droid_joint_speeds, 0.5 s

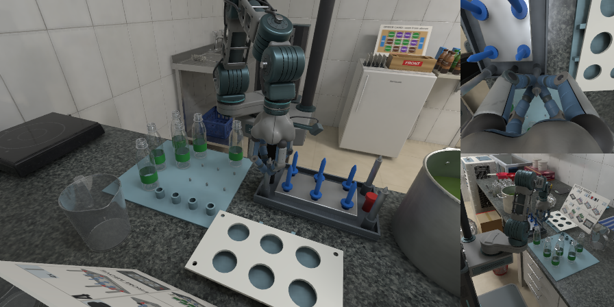R joints 40 -78 17 104 0 59 87, 482 127 122, 0 0 -100, 66 -75 0, 9, tips 0 -15 157, 14 0 158, 0 13 157, -14 0 158. Torso joints 578. Base. Camera 980 218 484, -78 -32 -55, -38 92 1

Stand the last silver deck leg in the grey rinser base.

[0.00, 0.00, -0.01, 0.00, 0.00, 0.01, 0.00, 0.89, 0.000, -0.057, 0.030, 0.082, 0.004, 0.055, 0.000, 0.076, 0.051, -0.082, 0.004, 0.055, 0.000, 0.000, 0.000, 0.000]
